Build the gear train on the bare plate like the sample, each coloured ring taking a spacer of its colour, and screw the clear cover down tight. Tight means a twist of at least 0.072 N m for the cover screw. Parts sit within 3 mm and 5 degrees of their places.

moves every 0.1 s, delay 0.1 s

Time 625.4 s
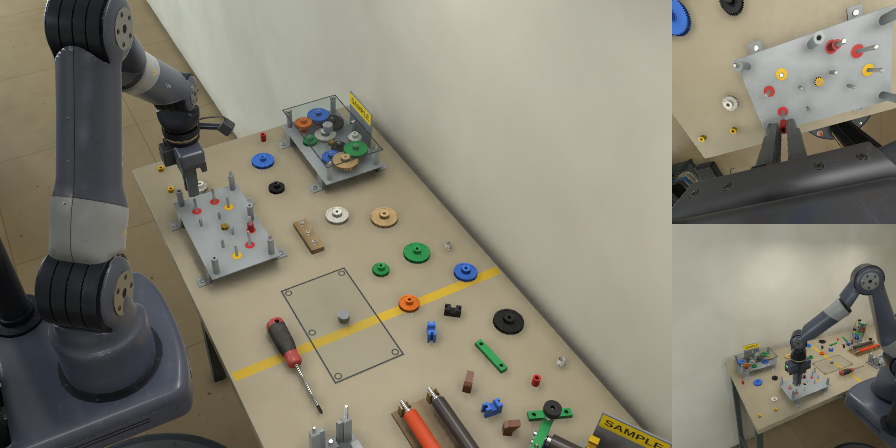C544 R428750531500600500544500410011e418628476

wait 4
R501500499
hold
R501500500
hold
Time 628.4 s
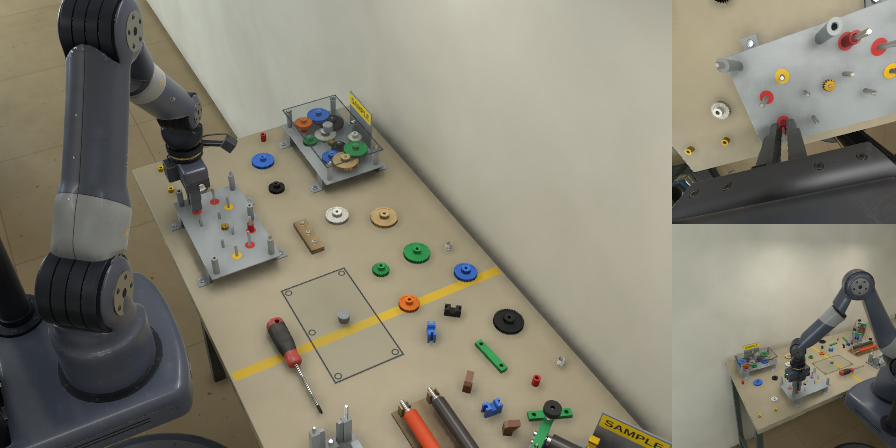C544 R428760531500600500544500410011e419632482

R500504499
hold
hold
R500499499500500500510
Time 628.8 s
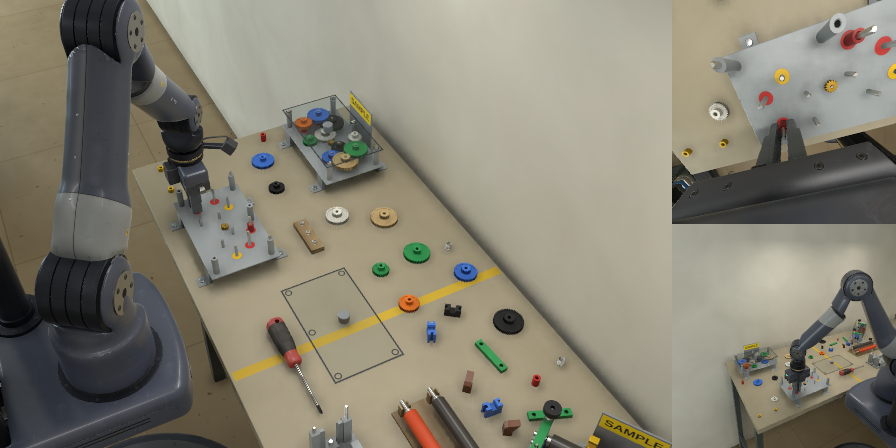C544 R428761531500600500545500410011e419633483

hold
hold
hold
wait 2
R500490499
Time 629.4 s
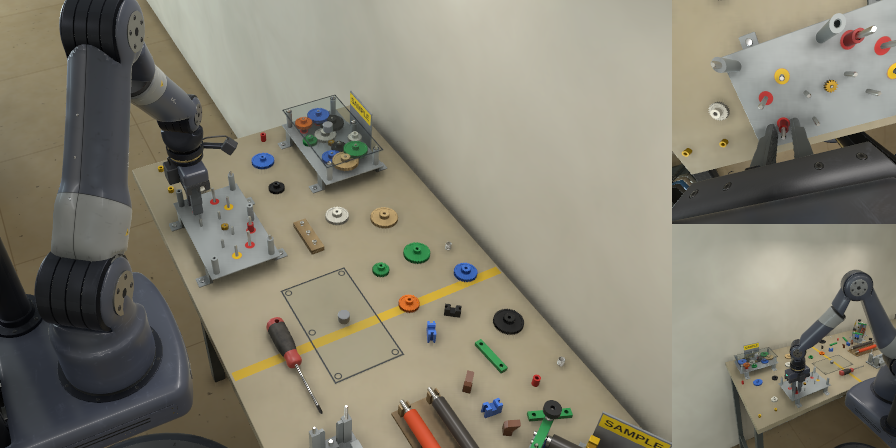C544 R428761531500600500545500410021e419633483

R501481500
R504474508501500499500
R508471519501500498505
R514476531501500497500
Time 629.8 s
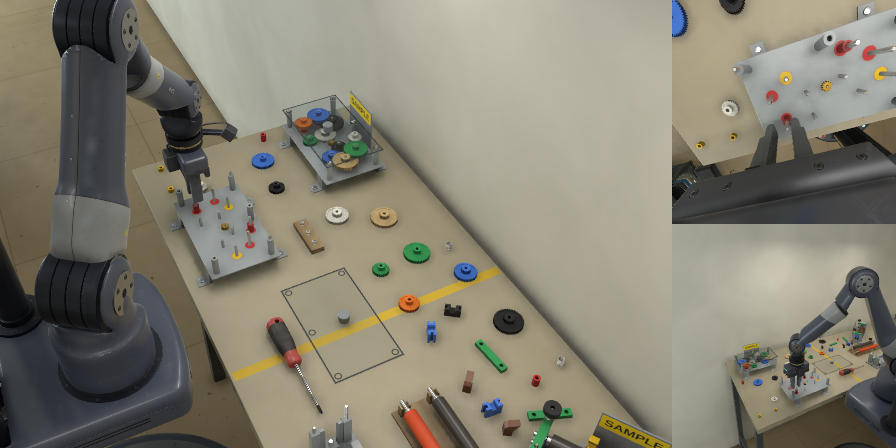C544 R429753534501600501545500410022e419630480

R518485540502500496500
R519492545502500496500
R520495546502500496500
R520498545502500496500
